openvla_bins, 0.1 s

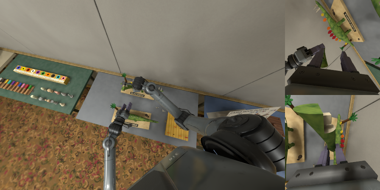R -64 -66 787, -19 2 98, -6 -100 0, 22. L -119 78 749, 26 -70 66, -78 25 57, 55. Base. Camera 995, 0 -36 -93

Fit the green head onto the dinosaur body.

124 136 131 125 130 140 0 120 120 126 140 135 124 149 128 128 128
